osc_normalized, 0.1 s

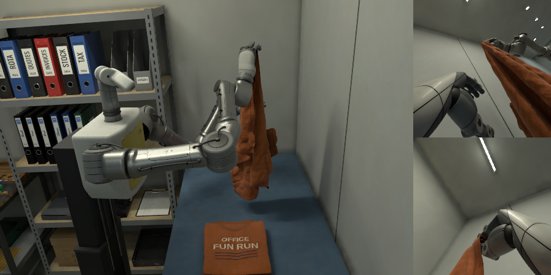R 574 307 845, 34 92 19, -6 -18 98, 0, tips 17 41 135, 25 54 136, 6 53 136, -11 52 132. L 588 501 492, 63 -70 -34, -23 25 -94, 75, tips 11 -5 134, 25 -97 136, 6 -97 135, -11 -97 131. Base. Camera 606 -1126 1077, -16 90 -40, 99 14 -7

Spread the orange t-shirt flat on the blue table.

[0.007, -0.018, 0.015, -0.003, 0.004, -0.059, 1.00, 0.000, 0.000, 0.000, 0.000, 0.000, 0.000, 0.000, 0.000, 0.000, 0.000, 0.000, 0.000, 0.000, 0.000, 0.000, 0.000, 0.000, 0.000, -0.45, 0.000, 0.000, 0.000, 0.000, 0.000, 0.000, 0.000, 0.000, 0.000, 0.000, 0.000, 0.000, 0.000, 0.000, 0.000]
